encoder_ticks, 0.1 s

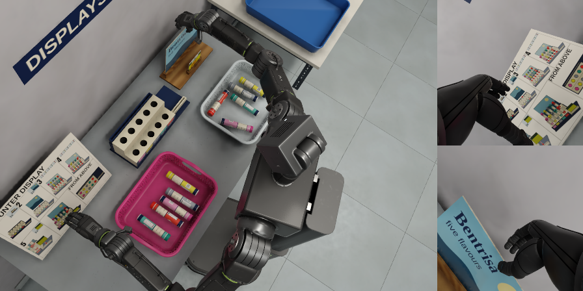R joints 28 59 -16 58 56 -43 -18, 554 -633 251, 8 -27 -96, 99 -8 11, 22, tips 13 22 105, 18 57 106, 3 57 105, -10 57 102, -23 59 92. L joints 13 41 -21 101 24 -33 2, 594 271 244, 52 9 -85, -79 42 -44, 81, tips 13 10 103, 18 -89 104, 3 -90 105, -11 -90 102, -24 -88 86. Torso joints 909. Base. Camera 262 392 1641, -1 -38 -93, -94 -31 14
2369,2719,1869,2712,2684,1560,1848,22,13,22,105,18,57,106,3,57,105,-10,57,102,-23,59,92,2197,2509,1813,3192,2320,1668,2067,81,13,10,103,18,-89,104,3,-90,105,-11,-90,102,-24,-88,86,909,0,0,2048

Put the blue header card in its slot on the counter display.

2379,2708,1865,2689,2686,1569,1830,22,13,22,105,18,57,106,3,57,105,-10,57,102,-23,59,92,2197,2509,1813,3191,2320,1668,2067,81,13,10,103,18,-89,104,3,-90,105,-11,-90,102,-24,-88,86,909,0,0,2048
